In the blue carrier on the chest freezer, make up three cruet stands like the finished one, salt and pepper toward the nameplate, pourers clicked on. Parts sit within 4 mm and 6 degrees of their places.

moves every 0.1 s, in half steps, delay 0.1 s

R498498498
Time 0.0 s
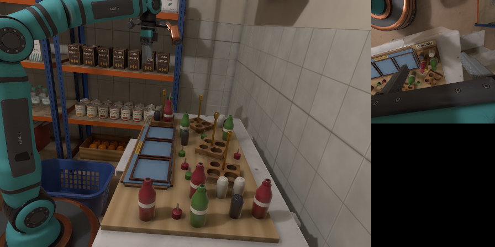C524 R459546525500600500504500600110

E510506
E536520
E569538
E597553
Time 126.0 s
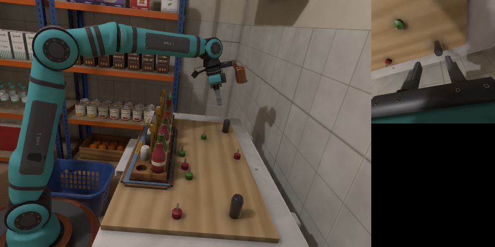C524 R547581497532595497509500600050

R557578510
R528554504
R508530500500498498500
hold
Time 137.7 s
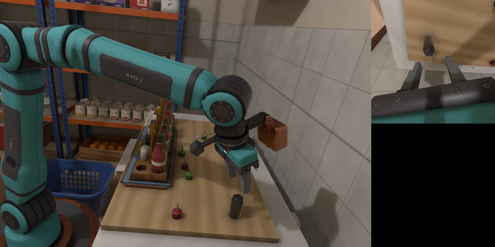C524 R541591369530594513461500592050

hold
hold
hold
R499498502
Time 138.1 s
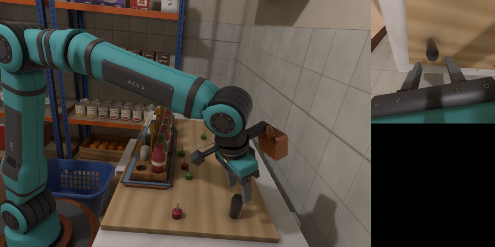C524 R542596367530594513461500592050

hold
hold
hold
R498496504
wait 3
R498510504
R498524504
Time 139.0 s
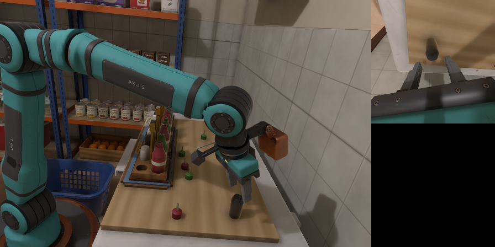C524 R542596368530594513461500592050

R500538504
R499542502
R499536502
R497528501
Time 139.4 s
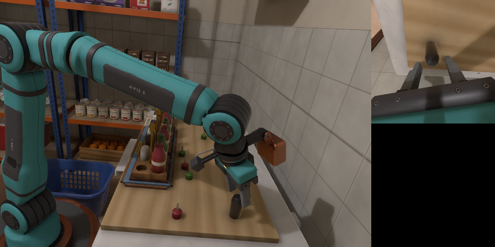C524 R542601368530594513461500592050

R497516501
hold
hold
R499498502500500500473
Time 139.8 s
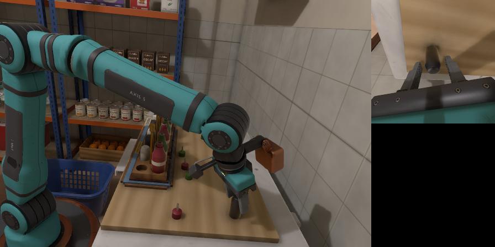C524 R542605368530594513461500592050

hold
hold
hold
hold
R497496501500500500492
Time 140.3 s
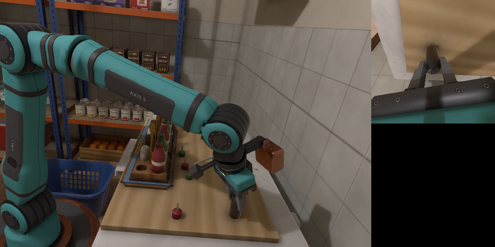C524 R542605368530594513461500592030

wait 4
R497484501
R494468504
R480438511
R460412522
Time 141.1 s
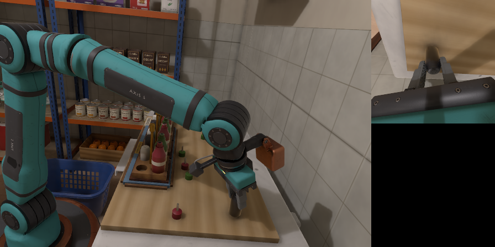C524 R542603368530594513461500592030

R431392536
R406384549
R387382557
R379384560
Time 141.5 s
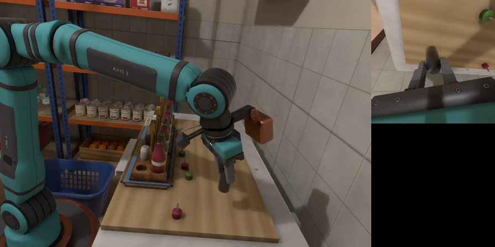C524 R531586374531594513462500592030

R377388561
R374392562
R368410566
R363430568
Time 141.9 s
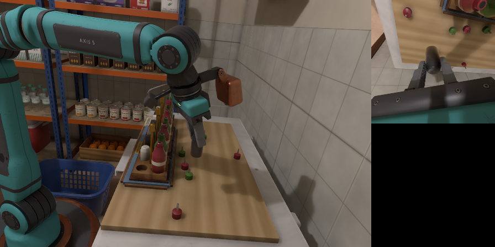C524 R511568384531594512461500592030

R360458569
R361482568
R374510562
R391534554
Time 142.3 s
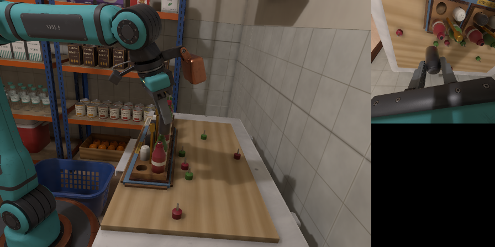C524 R488562395531594512462500592030

R423560539501500503500
R451582523
R476596510
R490602502
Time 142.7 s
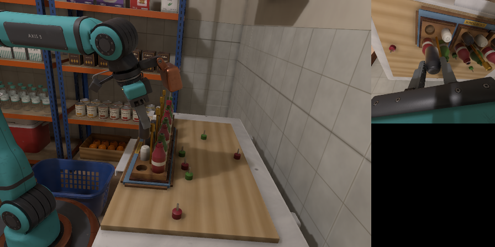C524 R476572401530595513462500592030

R496600500
R497594501
R497574501
R497552501
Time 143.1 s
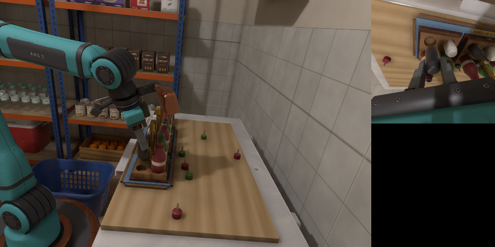C524 R476588401529595513462499592030

R496528498
hold
R498502499
hold
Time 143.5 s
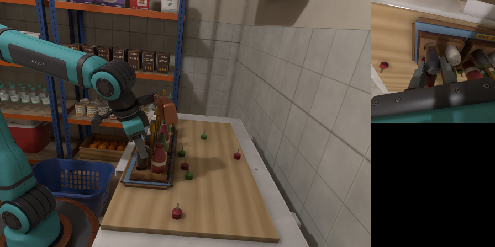C524 R476594401530595513462499592030

hold
R498500499
R498504499
R499508497
R498510499
R498510499
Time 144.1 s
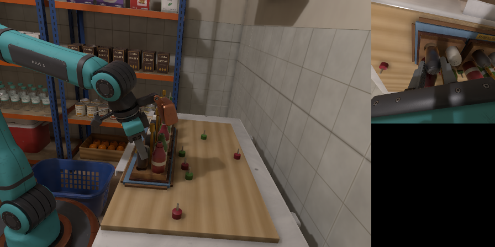C524 R476594401530595513462499592030

R498512499
R498512499
R498512499
R497512501
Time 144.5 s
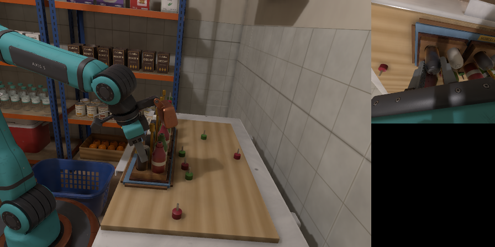C524 R476596401530595513462499592030

R497510501
R497510501
R498510499
R498512499
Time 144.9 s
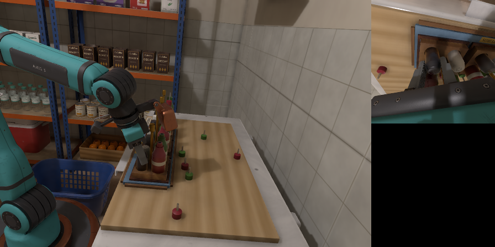C524 R476599401530595513462499592030

R498512499
R497510501
hold
hold
